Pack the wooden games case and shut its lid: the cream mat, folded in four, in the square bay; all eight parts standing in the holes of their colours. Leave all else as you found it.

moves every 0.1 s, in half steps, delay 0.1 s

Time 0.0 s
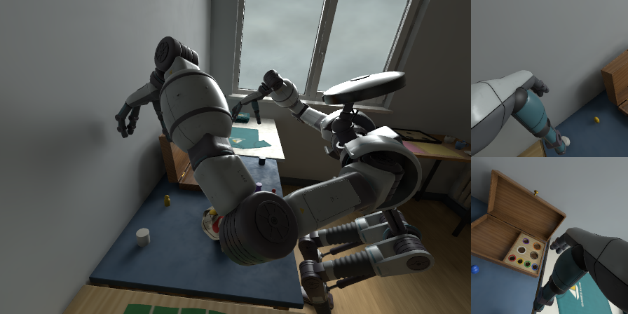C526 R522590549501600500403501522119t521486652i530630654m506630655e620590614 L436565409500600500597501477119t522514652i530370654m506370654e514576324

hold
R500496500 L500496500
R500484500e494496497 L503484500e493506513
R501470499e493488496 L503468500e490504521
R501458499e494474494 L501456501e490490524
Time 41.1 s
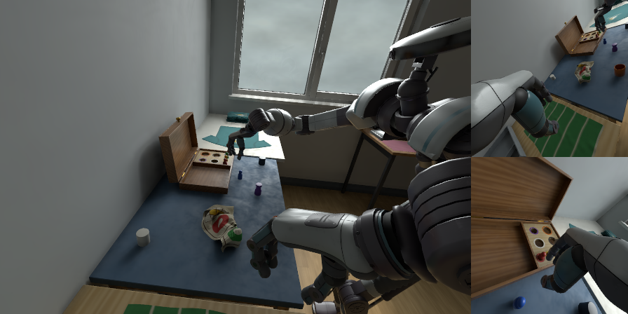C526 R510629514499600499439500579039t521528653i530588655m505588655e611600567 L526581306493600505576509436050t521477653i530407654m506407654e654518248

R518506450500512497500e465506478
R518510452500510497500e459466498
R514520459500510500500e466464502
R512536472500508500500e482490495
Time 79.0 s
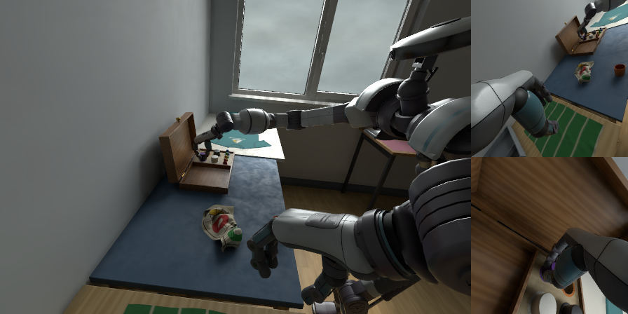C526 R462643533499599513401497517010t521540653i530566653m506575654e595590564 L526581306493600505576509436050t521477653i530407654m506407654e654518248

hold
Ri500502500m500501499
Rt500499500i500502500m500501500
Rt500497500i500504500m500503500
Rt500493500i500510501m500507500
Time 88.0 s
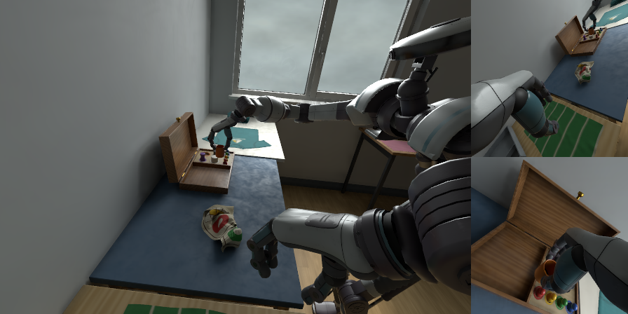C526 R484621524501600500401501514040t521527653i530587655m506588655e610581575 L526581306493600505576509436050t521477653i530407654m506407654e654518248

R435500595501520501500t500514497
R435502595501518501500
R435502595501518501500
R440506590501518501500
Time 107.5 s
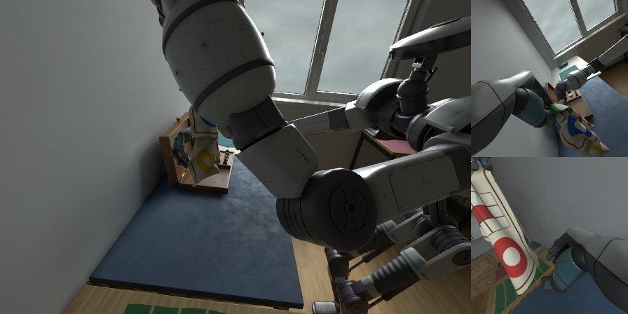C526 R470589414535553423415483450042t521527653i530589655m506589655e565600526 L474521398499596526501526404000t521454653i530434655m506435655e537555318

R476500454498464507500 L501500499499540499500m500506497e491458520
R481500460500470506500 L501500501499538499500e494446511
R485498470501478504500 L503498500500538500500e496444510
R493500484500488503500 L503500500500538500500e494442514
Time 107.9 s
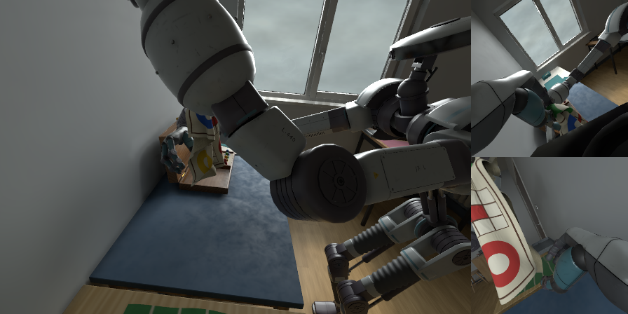C526 R466589405551554433431479431042t521527653i530589655m506589655e553595507 L475521398507597525473526407000t521453653i530434655m506435655e534547323

L503498500499538499500e497440517
R500500503500500500500 L503498503499532499500e497450520
L503498503500524500500e495464518
L501500501500514500500
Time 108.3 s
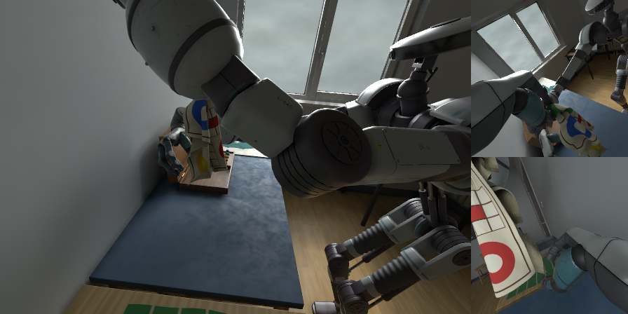C526 R465589403554554435435478427042t521527653i530589655m506589655e551593503 L476521398514596522450526418000t521453653i530434655m506435655e534536326

hold
hold
hold
R500500500
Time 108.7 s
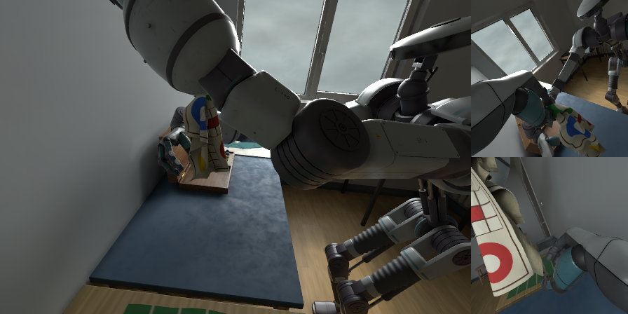C526 R465589403554554436435478427042t521527653i530589655m506589655e551593503 L476521398515596522445526421000t521453653i530434655m506436655e533534328

hold
hold
L499500499
hold
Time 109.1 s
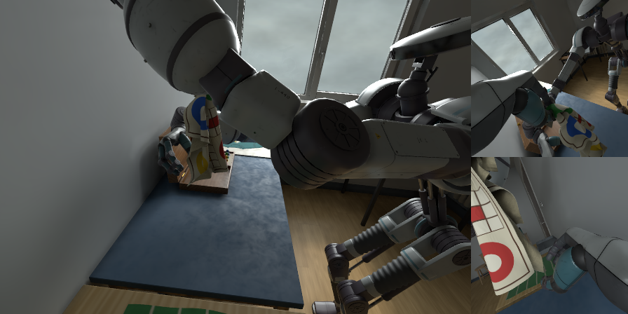C526 R465589403554554435435478427042t521527653i530589655m506589655e551593503 L476521398515597521445526421000t521453653i530434655m506436655e533534328

hold
hold
hold
hold
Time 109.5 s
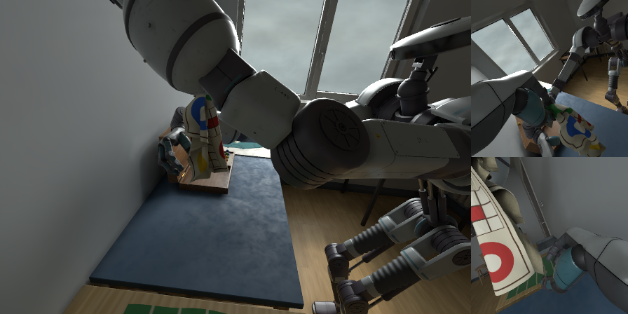C526 R465589403554554435435478427042t521527653i530589655m506589655e551593503 L476521398515596521445526421000t521453653i530434655m506436655e533534328

hold
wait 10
R503496486t500499500i500502500m500501500
R508496473t500497500i500503500m500503500
R518506466
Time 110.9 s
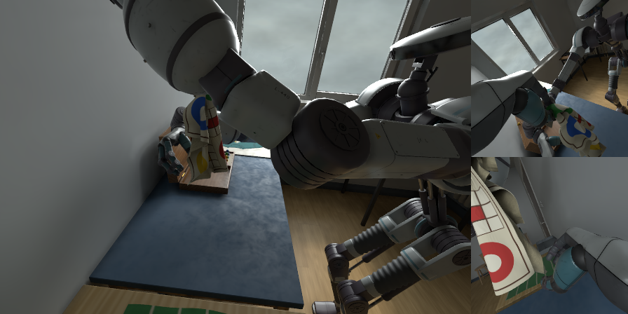C526 R465589403554554435435478427042t521527653i530589655m506589655e550593503 L476521398515597521445526421000t521453653i530434655m506436655e533534328

R523518469t500502500i500497500m500497500
R525522474t500506500i500494500m500494500
R519518479i500494500
R510510488t500505500i500494500m500494500
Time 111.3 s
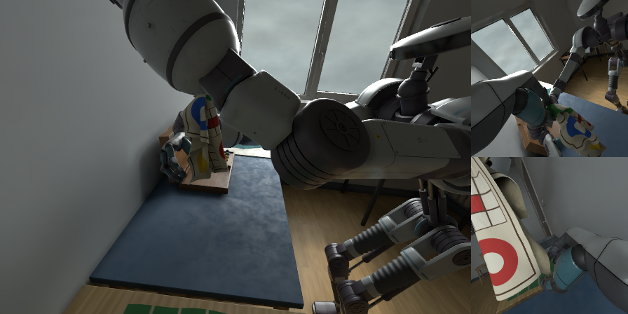C526 R469591396554554436435478427041t521527653i530588655m506588655e552597501 L476521398515596521445526421000t521453653i530434655m506436655e533534328

Rt500504500i500494500m500494500
Rt500504500i500494500m500494500
Rt500504500i500494500m500494500
Rt500504500i500494500m500494500
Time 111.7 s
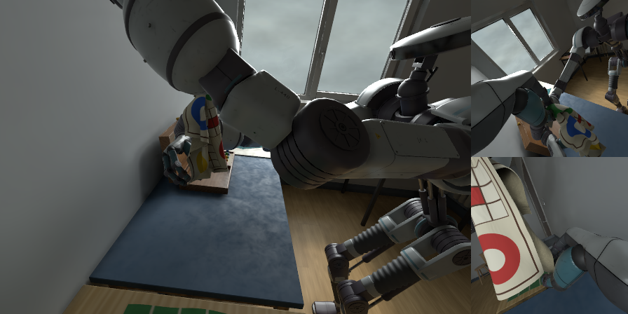C526 R470593394554554436435478427028t522533653i530581655m506581655e552598501 L476521398515596521445526421000t521453653i530434655m506436655e533534328

Rt500504500i500494500m500494500
Rt500504500i500494500m500494500
Rt500505500i500493500m500494500
Rt500505500i500493500m500494500
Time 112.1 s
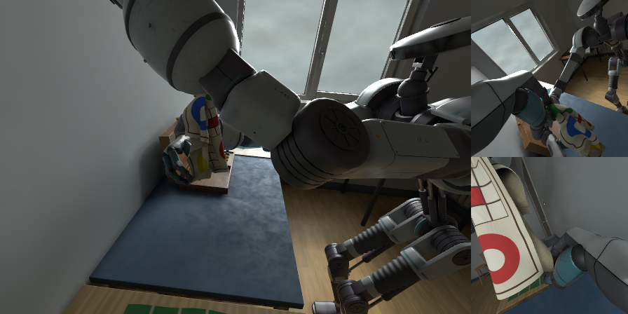C526 R470593394554554435435478427014t522538653i530573655m506573655e552598501 L476521398515596521445526421000t521453653i530434655m506436655e533534328

Rt500505500i500493499m500494499
Rt499505500i500493499m500494499
Rt499505500i500494500m500494500
Rt500505500i500495500
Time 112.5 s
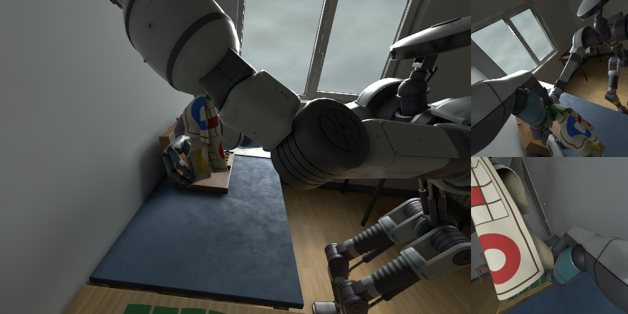C526 R470593394554554435435478427002t522543653i530565655m506566654e552598501 L476521398515596521445526421000t521453653i530434655m506436655e533534328

Rt500506500m500496500
Rt500507499
Rt500504499m500499500
Rt501510497i499493498m500497499
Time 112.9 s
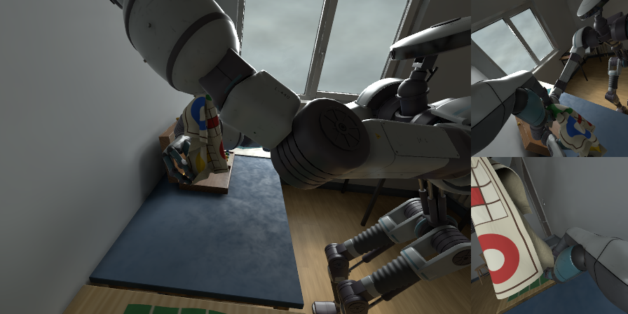C526 R470593394554554435435478427000t521545654i530563655m506562655e552598501 L476521398515596521445526421000t521453653i530434655m506436655e533534328

Rt502517495i499489496m500495498
Rt502521493i499486495m500494497
hold
hold
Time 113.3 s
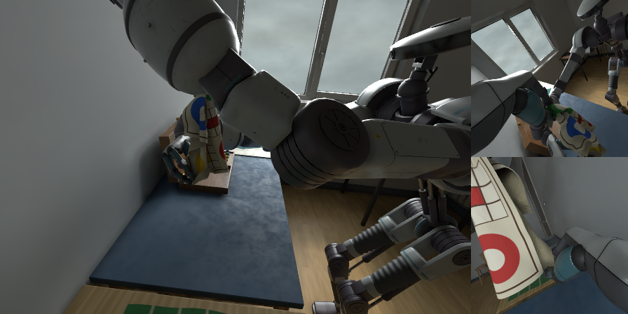C526 R470593394554554436435478427000t521547654i531562655m505560654e552598501 L476521398515596521445526421000t521453653i530434655m506436655e533534328

hold
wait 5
R507492510507508502500e505492531 L494514494500490500500
R512484522513516502500e511486558 L489532486500480500500
R516474534518522505500e518476580 L484548477503470500500
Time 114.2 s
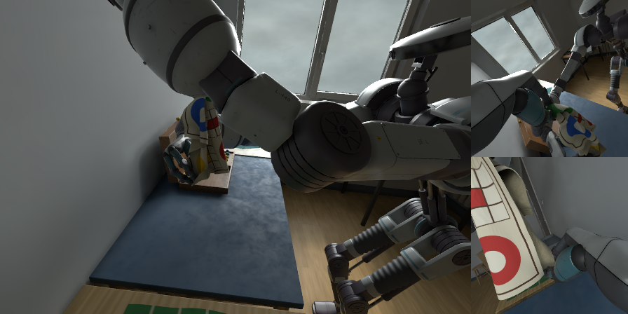C526 R471591397550557435431481430000t521547654i531562655m505560654e554596507 L474524396514597522450526417000t521453653i530434655m506436655e534536324

R519472537521526505500 L481552477504464502500
R519466540523528503500 L478558474504460502500e532548426
R520468539523528503500 L479560475503460500500e534542426
R520468539523528503500 L478560474503460500500
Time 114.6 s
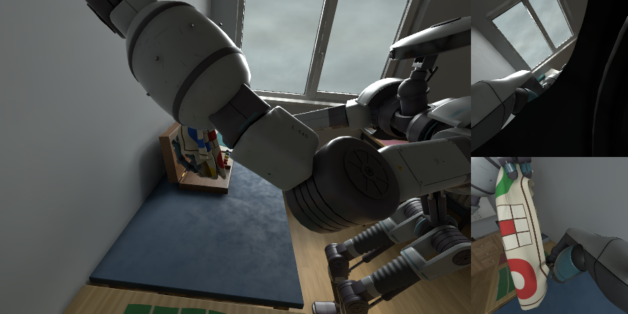C526 R474586403538567436421488440000t521547654i531562655m505560654e557591520 L470534392508596526471527408000t521453653i530434655m506436655e538544314

R520470539524528505500 L477560475504460502500
R520466539524528505500 L477558475504460502500
R520470539523528503500 L479558475504460502500
R520470539523528503500 L479558475504460502500
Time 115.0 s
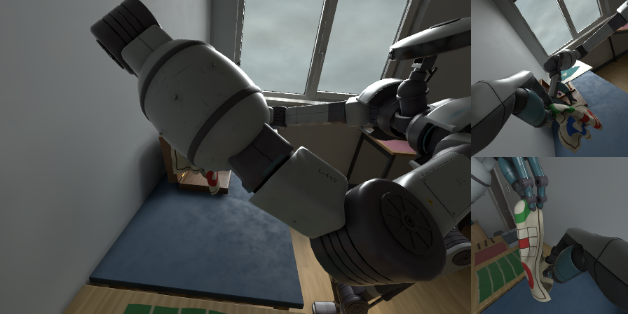C526 R478580413521579443409495459000t521548654i531562655m505560654e561578536 L465548387499596529501529404000t521453653i530434655m506436655e548554298

R519470537524528505500e509440536 L479560475504462502500e545532443
R517468536524528505500e505438528 L478560477504462502500t502484495e547526447
R518468533524528502500 L478560477504460502500
R512464524524526502500 L478558477504460502500
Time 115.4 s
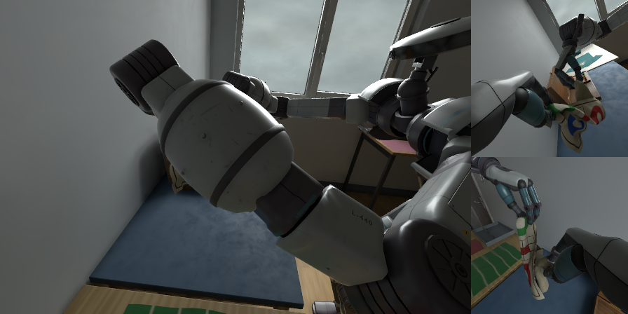C526 R481575420509587452403497475000t521548654i531562655m505560654e562569542 L460558383491595530524531408000t521453653i530434655m506436655e554559290

R502456514523526503500 L479560475504460502500
R494448500523526503500 L478558477504462502500
R486444488523524503500 L481558480501466501500
R479438478523524503500 L488550487501476501500t501494498i499501499m500497499
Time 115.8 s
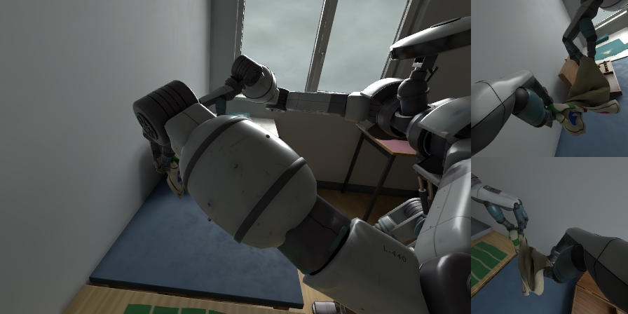C526 R480564423498594467400497496000t521548654i531562655m505560654e557555538 L455572378482594528550533420000t521453653i530434655m506436655e564565280

R477436473521524502500e455422435 L493542493501488501500t501511500i499485501m500484501e516506485
R475434471521522502500e458418430 L497534497t500523500i499476500m500478500e510506490
R475432471521522505500e464420430 L501528499503498500500t500506501i500491501m500497500
R477434470521524505500 L510524493507490496500t500496500i500506499m500504499
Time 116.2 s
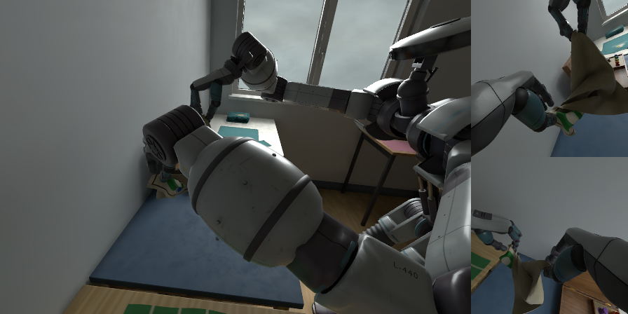C526 R476552419493598480401495510000t521548654i531562655m505560654e550543528 L454578377481594528554534423029t521467653i530417655m506419655e566566278

R477434470520524503500 L516518485513482490500t500493499i500508499m500505499
R477434470520524503500 L520514478519476485500t500501499i500500499m500496499
R477436473521522505500 L522510476523474484500t500508500i500492500m500491500
R478444477520520503500 L523508475523474484500t500511500i500489500m500489500
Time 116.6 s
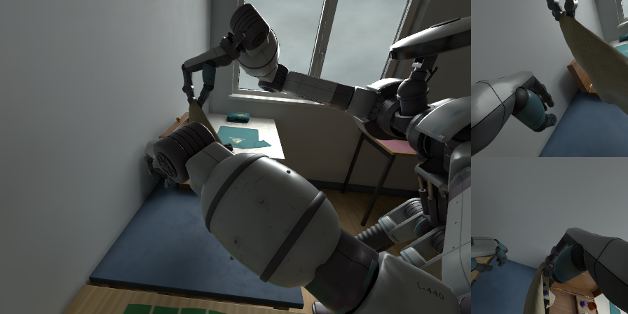C526 R470537413488599497404489527000t521548654i531562655m505559654e543525508 L458582373484592537569537437023t521463653i530420654m506421654e574568272

R482456481516516502500e493444438 L523506475523472484500t500510500i500490500m500490500
R489474488 L522508476522472485500i500494500
R496490496503504503500 L523508478522472485500
L525510479523474484500
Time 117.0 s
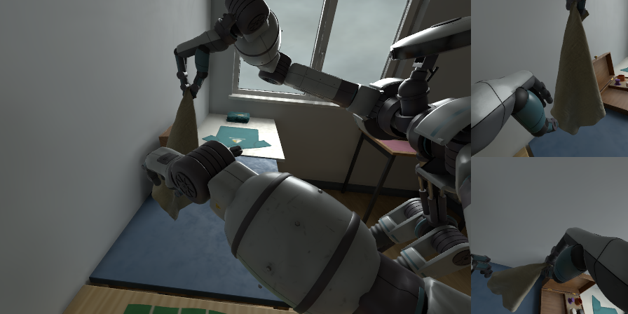C526 R467531411487599505407486533000t521548654i531562655m505559654e542517500 L462583369486587547582537456041t521473653i530411654m506411654e581567267

R500502503500500500500 L525508479523474484500
L525510477523472484500
L523508475523472484500
L526510475523472484500
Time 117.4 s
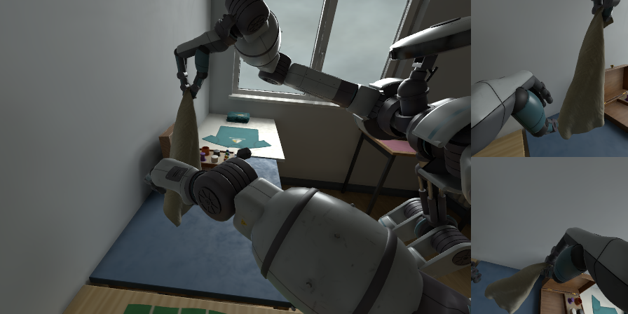C526 R467531411487599505407486534000t521548654i531562655m505559654e542518500 L467585365486580558592532479042t521473653i530411654m506411654e590566261

L525508477522474485500
R500500500 L525510477522474485500
L523508478523472484500
L526510478522472482500
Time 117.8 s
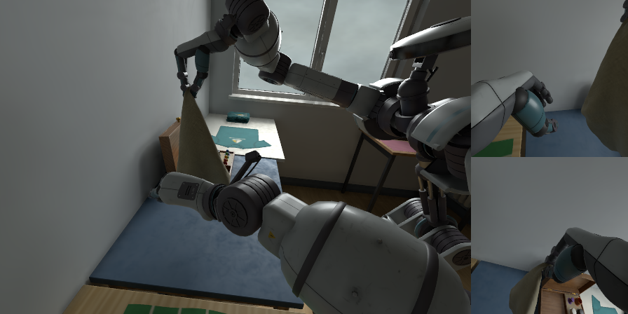C526 R467531411487599505407486534000t521548654i531562655m505559654e542518500 L473587360481570569598521505042t521473653i530411654m506411654e602563255

L526510478522472482500
L526510478523472484500
L525510479523474484500
L522506482517478486500
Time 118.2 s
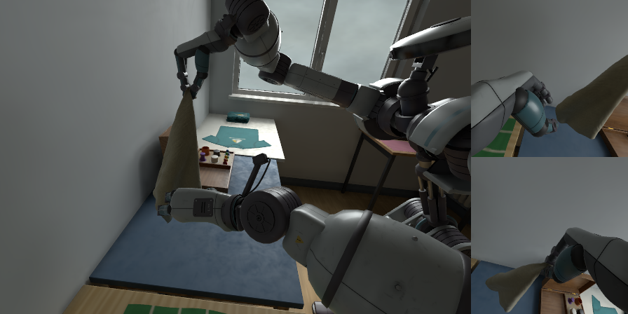C526 R467531411487599505407486534000t521548654i531562655m505559654e542518500 L477588356476562574597509524042t521473653i530411654m506411654e608562253

L516506488514484489500
L509502495509490495500
hold
hold
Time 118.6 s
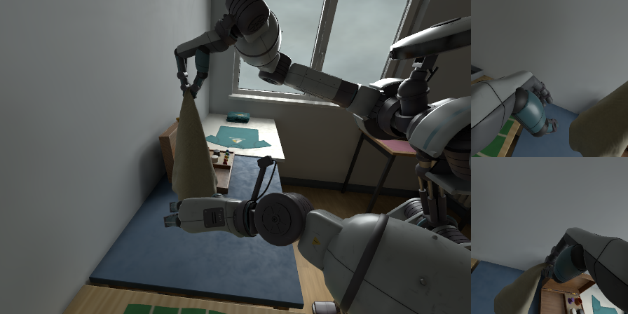C526 R467531411487599505407486534000t521548654i531562655m505559654e542518500 L480589354472557577594500535042t521473653i530411654m506411654e612560251

hold
L500500500
hold
hold
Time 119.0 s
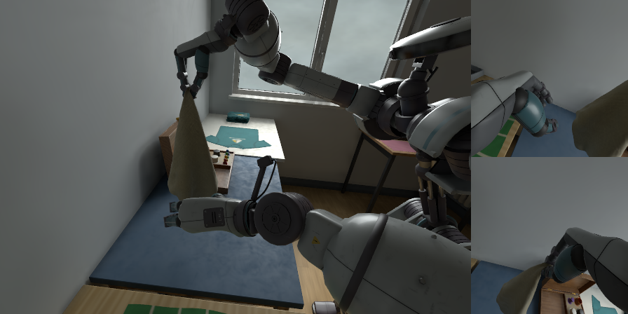C526 R467531411487599505407486534000t521548654i531562655m505559654e542518500 L480589354472557577594500534042t521473653i530411654m506411654e612560251

hold
hold
hold
hold
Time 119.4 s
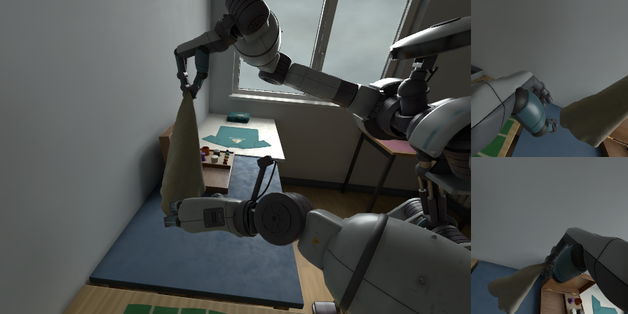C526 R467531411487599505407486534000t521548654i531562655m505559654e542518500 L480589354472557577594500534042t521473653i530411654m506411654e612560251

hold
hold
hold
hold
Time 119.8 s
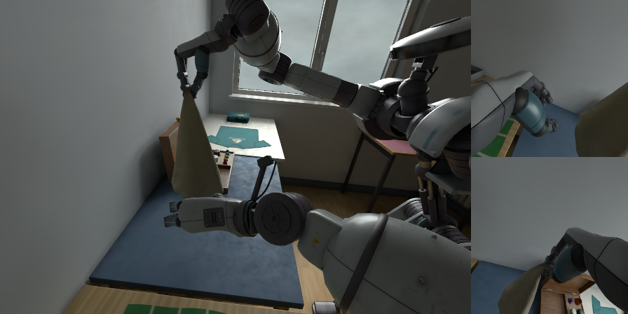C526 R467531411487599505407486534000t521548654i531562655m505559654e542518500 L480589354472557577594500534042t521473653i530411654m506411654e612560251

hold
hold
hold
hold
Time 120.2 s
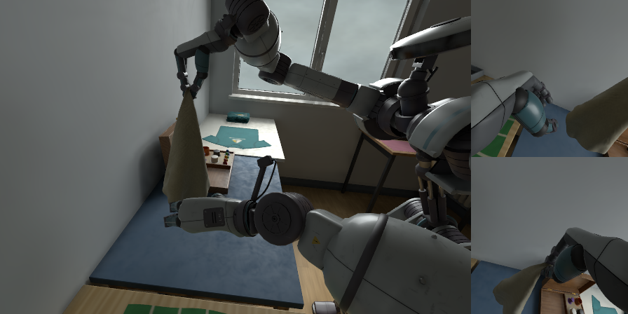C526 R467531411487599505407486534000t521548654i531562655m505559654e542518500 L480589354472557577594500534042t521473653i530411654m506411654e612560251

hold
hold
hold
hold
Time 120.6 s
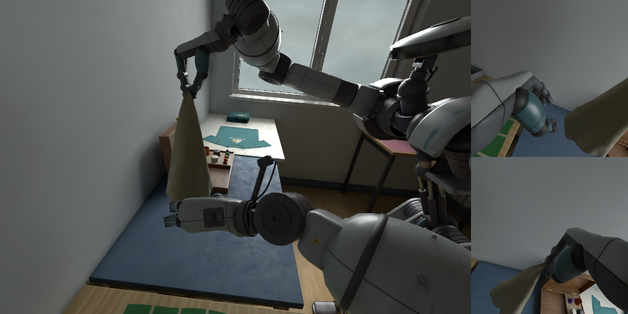C526 R467531411487599505407486534000t521548654i531562655m505559654e542518500 L480589354472557577594500534042t521473653i530411654m506411654e612560251

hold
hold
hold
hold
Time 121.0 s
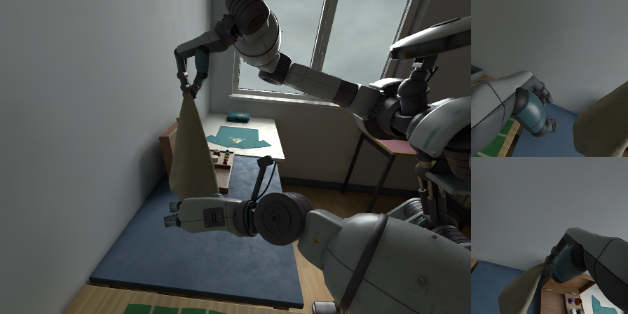C526 R467531411487599505407486534000t521548654i531562655m505559654e542518500 L480589354472557577594500534042t521473653i530411654m506411654e612560251

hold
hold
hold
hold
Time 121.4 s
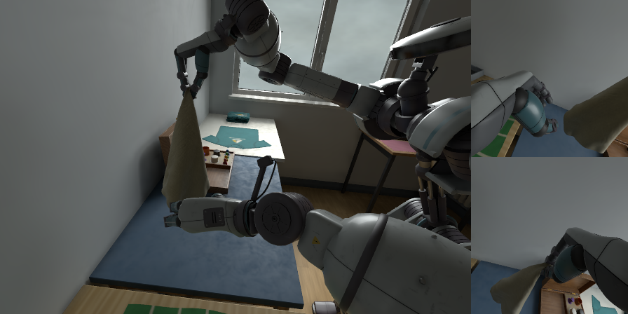C526 R467531411487599505407486534000t521548654i531562655m505559654e542518500 L480589354472557577594500534042t521473653i530411654m506411654e612560251

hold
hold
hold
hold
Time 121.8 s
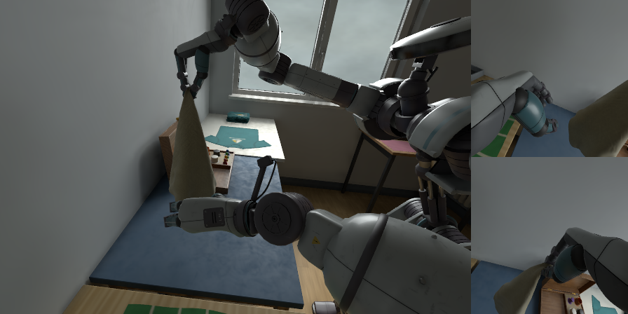C526 R467531411487599505407486534000t521548654i531562655m505559654e542518500 L480589354472557577594500534042t521473653i530411654m506411654e612560251

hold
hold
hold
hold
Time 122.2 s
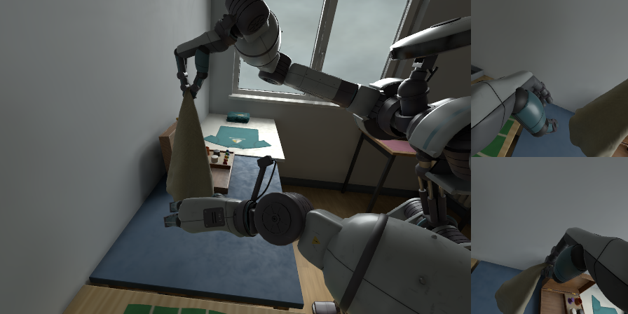C526 R467531411487599505407486534000t521548654i531562655m505559654e542518500 L480589354472557577594500534042t521473653i530411654m506411654e612560251

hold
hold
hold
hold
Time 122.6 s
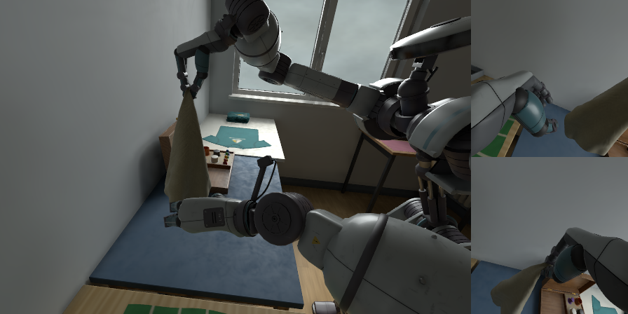C526 R467531411487599505407486534000t521548654i531562655m505559654e542518500 L480589354472557577594500534042t521473653i530411654m506411654e612560251

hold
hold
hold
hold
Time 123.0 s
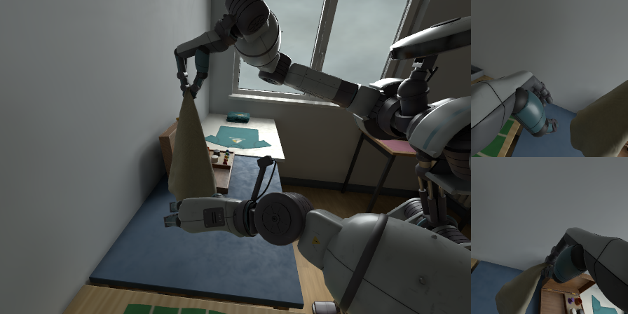C526 R467531411487599505407486534000t521548654i531562655m505559654e542518500 L480589354472557577594500534042t521473653i530411654m506411654e612560251

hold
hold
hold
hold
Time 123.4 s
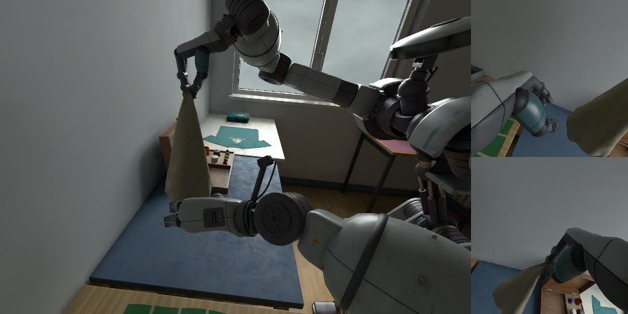C526 R467531411487599505407486534000t521548654i531562655m505559654e542518500 L480589354472557577594500534042t521473653i530411654m506411654e612560251

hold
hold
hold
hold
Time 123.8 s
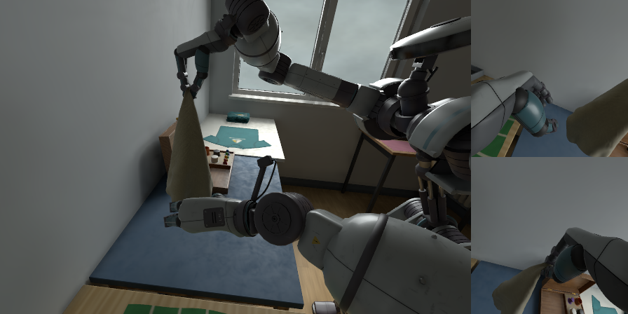C526 R467531411487599505407486534000t521548654i531562655m505559654e542518500 L480589354472557577594500534042t521473653i530411654m506411654e612560251

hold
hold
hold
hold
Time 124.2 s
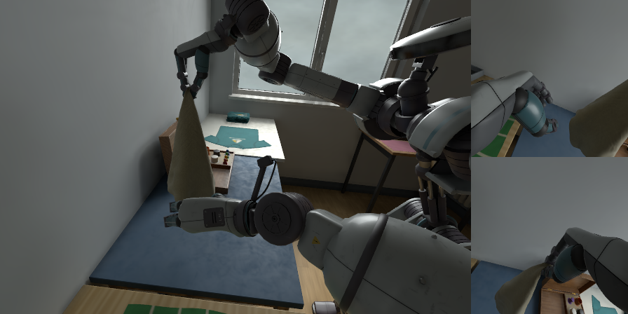C526 R467531411487599505407486534000t521548654i531562655m505559654e542518500 L480589354472557577594500534042t521473653i530411654m506411654e612560251

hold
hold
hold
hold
